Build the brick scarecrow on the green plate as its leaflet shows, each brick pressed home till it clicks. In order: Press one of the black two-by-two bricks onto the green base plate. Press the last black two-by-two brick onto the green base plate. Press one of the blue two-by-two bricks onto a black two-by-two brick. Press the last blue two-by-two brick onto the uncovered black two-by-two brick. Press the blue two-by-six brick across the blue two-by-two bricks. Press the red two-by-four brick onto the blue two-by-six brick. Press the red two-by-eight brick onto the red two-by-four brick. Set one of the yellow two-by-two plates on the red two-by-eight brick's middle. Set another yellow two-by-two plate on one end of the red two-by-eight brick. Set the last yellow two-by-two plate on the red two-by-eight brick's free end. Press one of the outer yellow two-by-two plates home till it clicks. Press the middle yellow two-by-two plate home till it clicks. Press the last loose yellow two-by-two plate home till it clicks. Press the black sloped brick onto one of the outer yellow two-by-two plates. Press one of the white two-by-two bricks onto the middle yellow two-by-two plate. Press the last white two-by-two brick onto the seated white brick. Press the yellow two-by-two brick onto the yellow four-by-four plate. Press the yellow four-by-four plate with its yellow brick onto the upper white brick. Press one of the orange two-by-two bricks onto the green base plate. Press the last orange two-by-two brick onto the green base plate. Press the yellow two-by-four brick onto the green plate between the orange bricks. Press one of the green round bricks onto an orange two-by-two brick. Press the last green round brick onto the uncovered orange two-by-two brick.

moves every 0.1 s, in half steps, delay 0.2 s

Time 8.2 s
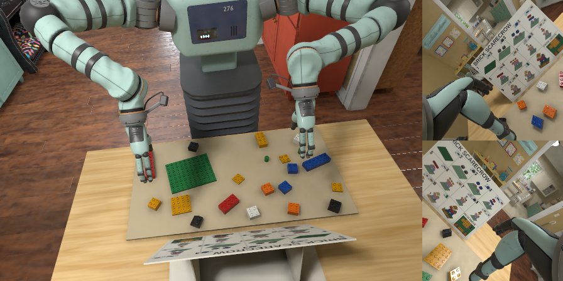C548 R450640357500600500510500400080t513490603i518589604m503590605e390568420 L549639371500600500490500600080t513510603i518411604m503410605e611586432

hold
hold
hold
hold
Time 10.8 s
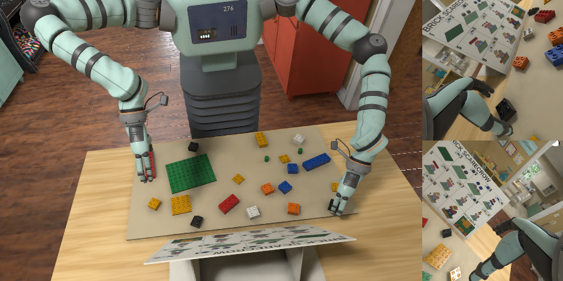C548 R450640357500600500510500400080t513490603i518589604m503590605e390568420 L582690353500600500547500588068t513501604i518420605m503421605e610615437

L498494502
L498492504
hold
hold
hold
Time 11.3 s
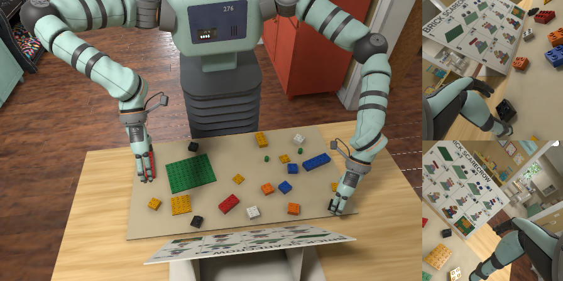C548 R450640357500600501510501400080t513490603i518589604m503590605e390568420 L582690353500600500547500588068t513501604i518420605m503421605e610615437

hold
L498496502e495526508
Le492546517
Le488552519
Le484552517
Le478554514
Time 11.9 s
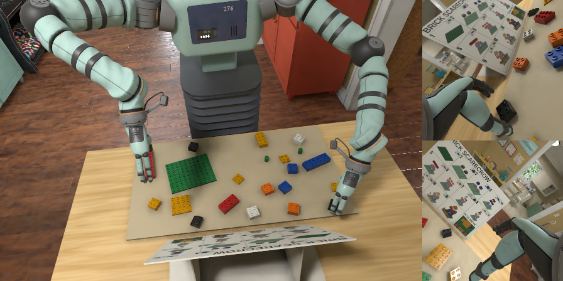C548 R450640357500600501510501400080t513490603i518589604m503590605e390568420 L582690353500600500547500588068t513501604i518420605m503421605e610620439

Le473552513
Le469550511
Le465550509
L500498502e472534503
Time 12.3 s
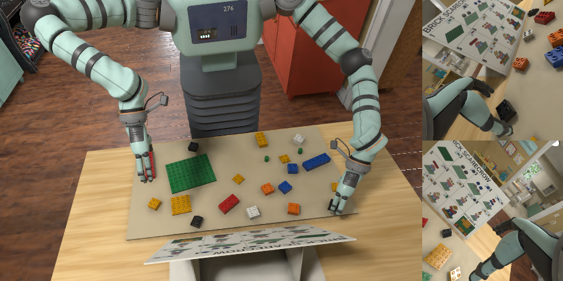C548 R450640357500600500510500400080t513490603i518589604m503590605e390568420 L582690353499600500547500588068t513501604i518420605m503421605e606631443

Le486514499
hold
hold
hold
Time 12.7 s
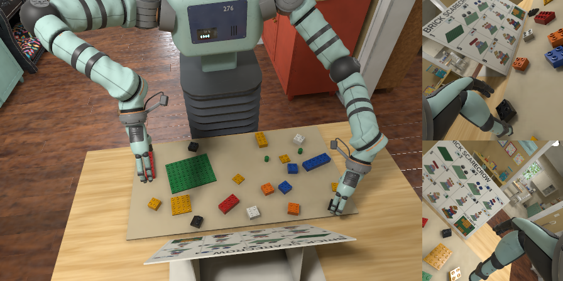C548 R450640357500600500510500400080t513490603i518589604m503590605e390568420 L582690353499600500547500588068t513501604i518420605m503421605e601638445

L500514502t500494500i500505500m500506500
L500532504t500489500i500511500m500511500
L500528504t500488500i500512500m500512500
L500516502t500488500i500511500m500512500
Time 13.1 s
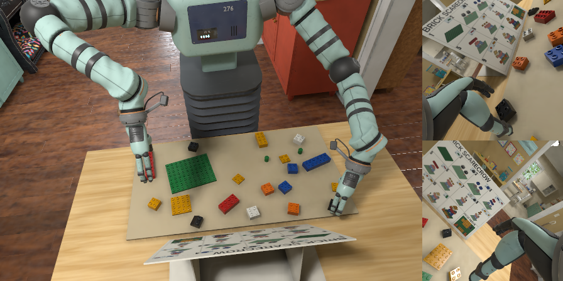C548 R450640357500600500510500400080t513490603i518589604m503590605e390568420 L582691353500600500547500588065t513500604i518422605m503422605e600639445

L500506502t500489500i500512500m500512500
Lt500490500i500512500m500512500
Lt500491500i500506500m500505500
L498492502t500501500i500501500m500501500
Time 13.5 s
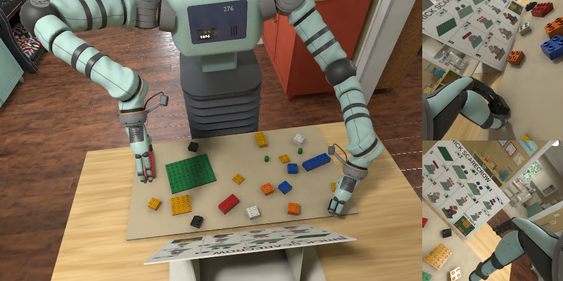C548 R450640357500600501510501400080t513490603i518589604m503590605e390568420 L582696353500600500547500588039t513487605i518435605m504436605e598640445

L494472503t501490497i500507498m500503498
L483454508t502479493i499515495m500507497
L452460521500506500500t502471489i499519493m500510496
L418472532500510500500t502472491
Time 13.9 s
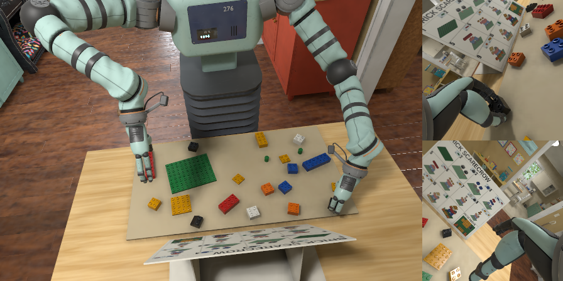C548 R450640357500600501510501400080t513490603i518589604m503590605e390568420 L581694353500600500547500588028t513483605i518442606m503442605e599640445

L402482536500514500500t502472490i500520493m501511496
L396488538502518500500
L396492538502520500500
L396494536500522502500
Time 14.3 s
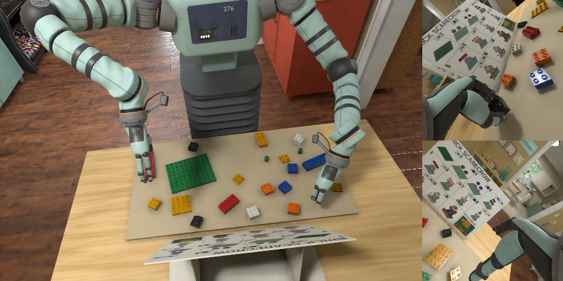C548 R450640358500600500510501400080t513490603i518589604m503590605e390568420 L566688359501600499553500585026t513481604i518443605m503443605e600641448

L396494536500524502500t503473491i498517494m499510497
L398494536500528502500t503474491
L398496536502530500500t503475492i498516495m500509497
L396496534502532500500t503476492i499515495
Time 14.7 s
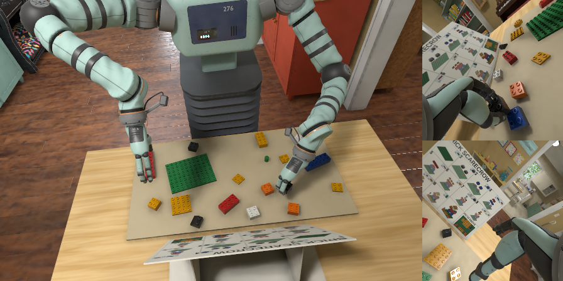C548 R450640357500600501510501400080t513490603i518589604m503590605e390568420 L545687366501600500565500576026t512481604i519443605m504443605e595645447

L396498534500532502500t503477493m501508497e448512477
L398498534500530502500t503478494i500515496e444510478
L398498534500530500500i500514496e440506476
L396496532500528500500
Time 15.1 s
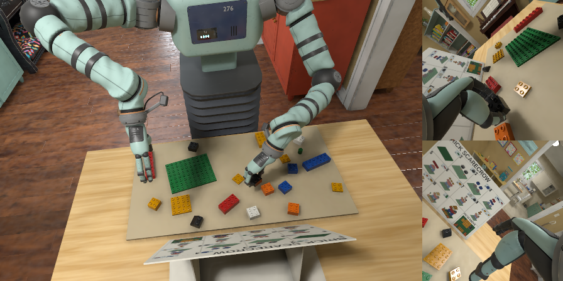C548 R450640357500600501510501400080t513490603i518589604m503590605e390568420 L522687373501600500581499559026t513481604i517443605m504443605e585647442

L396500532500522502500
L396500530500520502500
L401502528500516500500
L411506525500510500500
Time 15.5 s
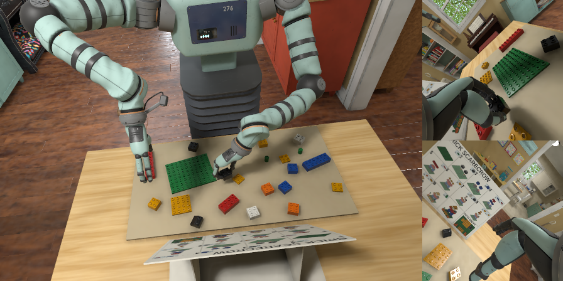C548 R450640357500600500510500400080t513490603i518589604m503590605e390568420 L496687381500600500592500539026t513482605i517443605m504443605e572648437

L444516516500506502500
L477526510
L495518506
Lt501477493m500507498
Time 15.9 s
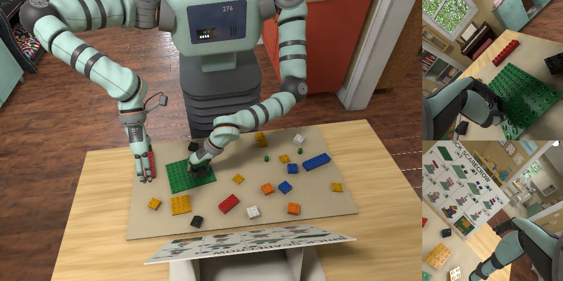C548 R449641357500600501510500400080t513490603i518589604m503590605e390568420 L477690386501600500595499530026t514482605i517443605m504443605e558648434

hold
hold
Lt502476492i500516495m500508497
hold
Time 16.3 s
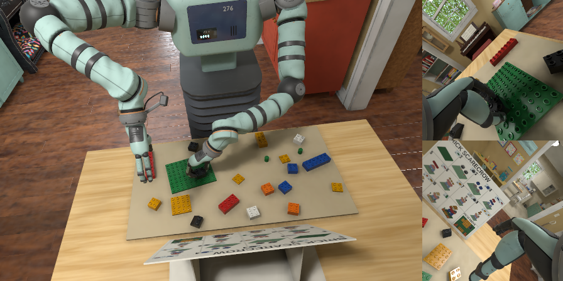C548 R450640357500600500510500400080t513490603i518589604m503590605e390568420 L476693386500600500595500530026t513481604i517443605m504443605e557648435

hold
hold
hold
L504496502
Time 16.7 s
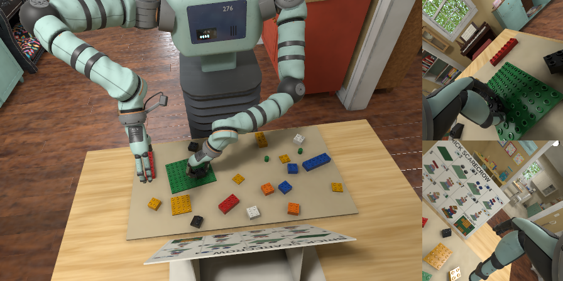C548 R449640357500600501510500400080t513490603i518589604m503590605e390568420 L476693386500600500595500530026t513481604i518443605m504443605e557648435

L504498502
L504498500
hold
L502496502
hold
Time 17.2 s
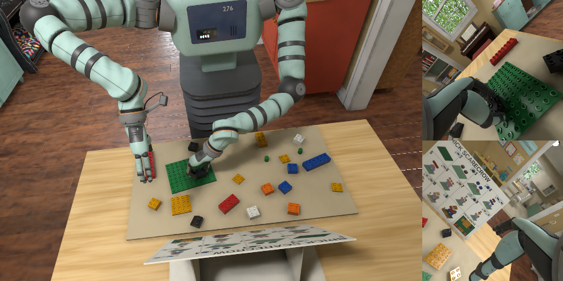C548 R450640357500600501510500400080t513490603i518589604m503590605e390568420 L476693386500600500595500530026t513481604i518443605m504443605e557648435

L502498502
L502502500500504500500
L502504500
L502502500
L502502500
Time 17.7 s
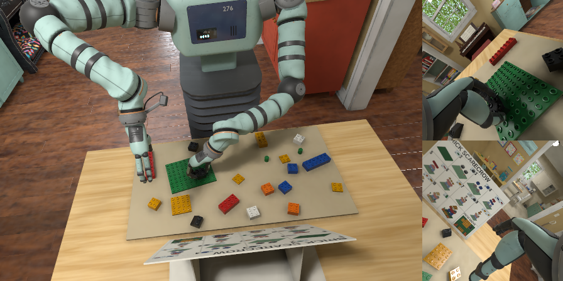C548 R450640357500600500510500400080t513490603i518589604m503590605e390568420 L477694386500600500596500528026t513481604i518443605m504443605e557648435

hold
hold
L504498502
L504498504
L501498506
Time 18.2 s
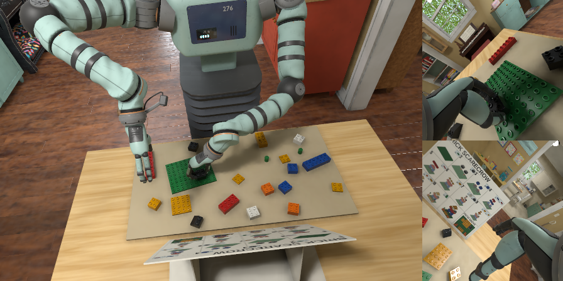C548 R450640357500600500510500400080t513490603i518589604m503590605e390568420 L477694385500600500596500528026t513481604i518443605m504443605e557648435

L500498504
L498498500
L500498500t504475492m500509497
L502500502
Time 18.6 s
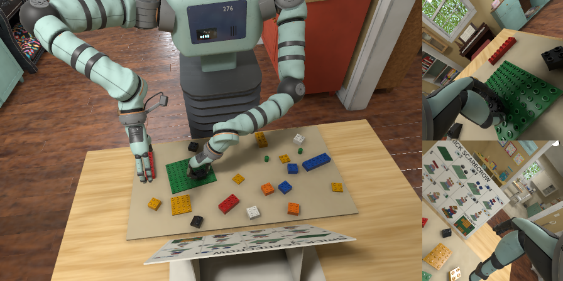C548 R450641357500600501510501400080t513490603i518589604m503590605e390568420 L477694386500600500596500528026t513481604i518443605m504443605e557648435

L502504502
L502510502
L502514502
L502512502
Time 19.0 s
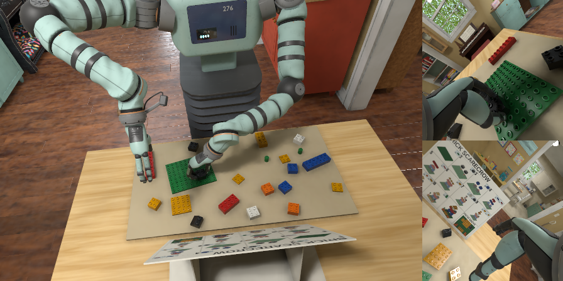C548 R450640357500600500510500400080t513490603i518589604m503590605e390568420 L477695385500600500596500528026t513482604i518443605m503443605e557648435

L502512502t503474492i499516495
Lt503473491
Lt502473491i499517494
hold
hold
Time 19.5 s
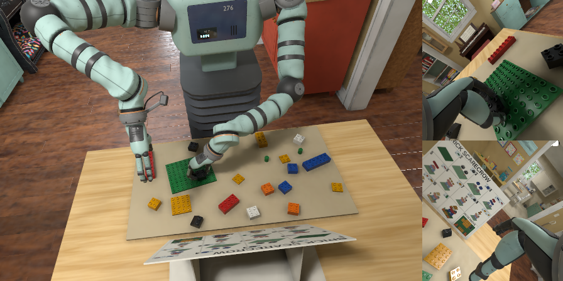C548 R450640358500600500510500400080t513490603i518589604m503590605e390568420 L477696385500600500596500528026t513482604i519444605m503443605e556648435

R488496499
R470498497
R446516497 Lt503472490i498517494m500509497
R428538495
R418546492
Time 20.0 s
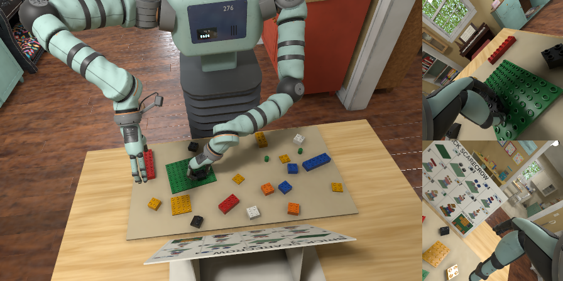C548 R445641357500600500510500400080t513490603i518589604m503590605e388568421 L476696385500600500596500528025t513482604i519444605m503444605e556648435

R414548491 Lt503471490i500518494
R414548491 Li500518494
R416548492
R416548492
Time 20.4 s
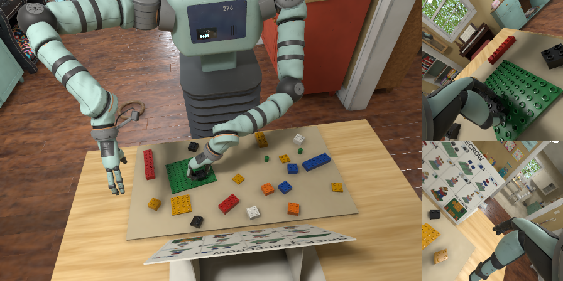C548 R426652355500600501510501400080t513490603i518589604m503590605e381573427 L476696385500600500596500528025t513482604i518444605m503444604e556648435

R416548492
R420546492
R428540493e498514500
R446530495e500510498
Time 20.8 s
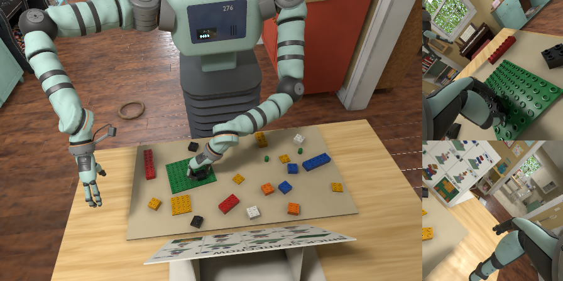C548 R407663353500600501510501400080t513490603i518589604m503590605e377578431 L476696385500600500596500528025t513482604i519444605m503444604e556648435

R466518497e500510498
R484508500e500504500
Re500500500
hold
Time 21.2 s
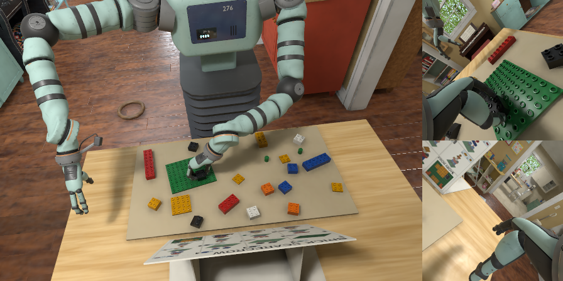C548 R397670352500600501510501400080t513490603i518589604m503590605e377581431 L476696385500600500596500528025t513482604i519444605m503444604e556649435

hold
R502498500498500500500
hold
hold
R508496499500504496500
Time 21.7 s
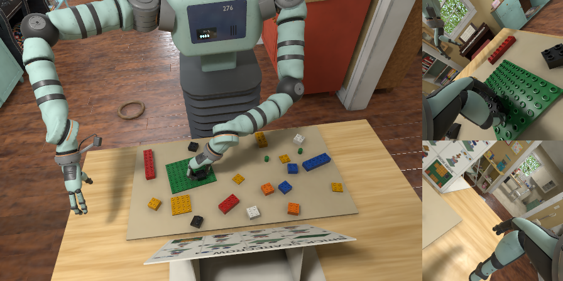C548 R397670352500600500510500400080t513490603i518589604m503590605e377581431 L476696385500600500596500528025t513482604i519444605m503444604e556648435

R516498498503510486500
R526498497504518476500
R539496494505524468500
R549494491506530458500e500522496
